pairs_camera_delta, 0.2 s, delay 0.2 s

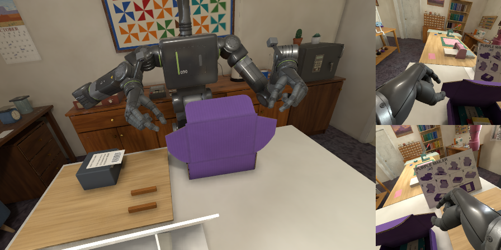R -85 -3 505, 77 64 1, -39 48 -78, 13, tips 15 27 124, 15 66 126, 6 44 74, -10 40 66, -22 39 59. L 277 -59 537, -54 84 6, -41 -33 85, 12, tips 15 -27 125, 15 -67 125, 6 -43 74, -10 -40 66, -21 -39 60. Base. Camera 458, -10 -87 -49

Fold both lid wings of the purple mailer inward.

R: position x=+0 y=+0 z=+0 grip=-1 thumb thumb_x=+0 thumb_y=+0 thumb_z=+0 index index_x=+0 index_y=+0 index_z=+0 middle middle_x=+0 middle_y=+0 middle_z=+0 ring ring_x=+0 ring_y=+0 ring_z=+0 little little_x=+0 little_y=+0 little_z=+0 | L: position x=-3 y=+2 z=-14 rotation rx=+0.2 ry=-13.0 rz=+0.3 grip=+1 thumb thumb_x=+0 thumb_y=+0 thumb_z=+0 index index_x=+0 index_y=+0 index_z=+0 middle middle_x=+0 middle_y=+0 middle_z=-1 ring ring_x=+0 ring_y=+0 ring_z=-1 little little_x=+1 little_y=+0 little_z=-1 | base forward=+0 left=+0 turn_left=+0.0
